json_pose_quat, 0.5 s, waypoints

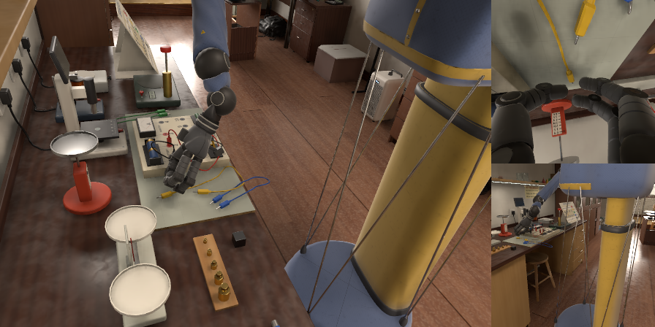R 707 -14 810, 54 24 -80, -11 97 22, 11, tips 0 -20 158, 15 19 163, -15 9 158. Base. Camera 733 730 1431, -24 -77 -59, -97 23 9
{"arm": {"position": [0.707, -0.014, 0.810], "rotation": [0.289, -0.020, 0.949, 0.122], "gripper": 0.011, "thumb": [0.000, -0.020, 0.158], "index": [0.015, 0.019, 0.163], "middle": [-0.015, 0.009, 0.158]}, "base": [0.000, 0.000, 0.000]}

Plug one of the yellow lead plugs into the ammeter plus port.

{"arm": {"position": [0.706, -0.015, 0.813], "rotation": [0.289, -0.016, 0.949, 0.121], "gripper": 0.015, "thumb": [0.000, -0.019, 0.158], "index": [0.015, 0.018, 0.160], "middle": [-0.015, 0.017, 0.159]}}
